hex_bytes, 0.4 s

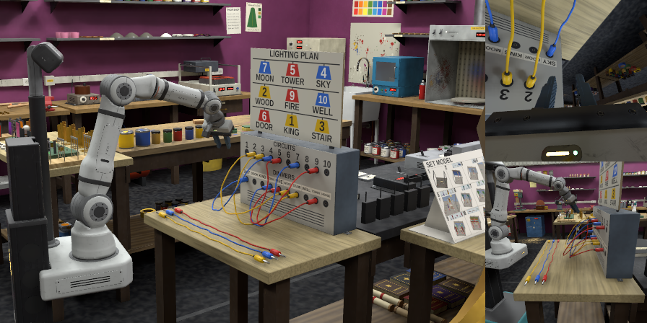R -72 466 2389, 21 81 55, -93 0 36, 30. Base. Camera 1587, 0 22 98, 100 0 0

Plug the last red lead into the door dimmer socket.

A4EAE68F35D2750537B96800800800
